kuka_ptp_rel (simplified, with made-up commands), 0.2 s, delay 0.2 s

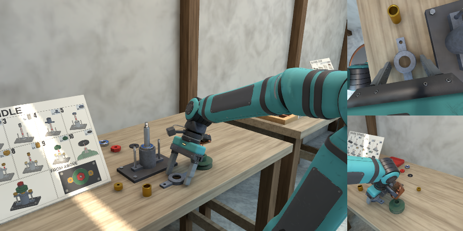R joints 4 -26 137 27 76 69, 356 76 15, -6 45 -89, 99 14 0, 78. Base. Camera -325 541 489, 80 -52 -31, -55 -84 0

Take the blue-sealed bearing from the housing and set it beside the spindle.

PTP_REL {A1 -0.38, A2 -0.54, A3 -4.49, A4 -0.32, A5 4.34, A6 2.62}
